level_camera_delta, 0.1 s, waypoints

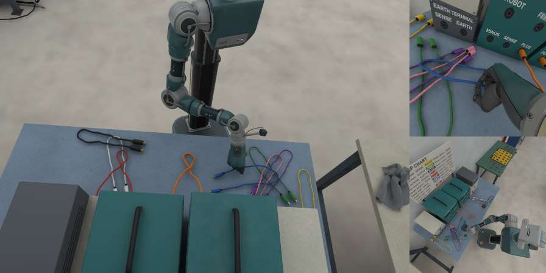R 256 1088 453, 29 95 -7, -21 0 -98, 0, tips 17 40 105, 20 49 107, 7 45 63, -10 43 56, -22 41 51. Base. Camera 1108, 7 87 49, 100 -8 0

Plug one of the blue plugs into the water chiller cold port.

R497511535500499500501t501508496i502492494m500500500r500500500l501500501 B500500500
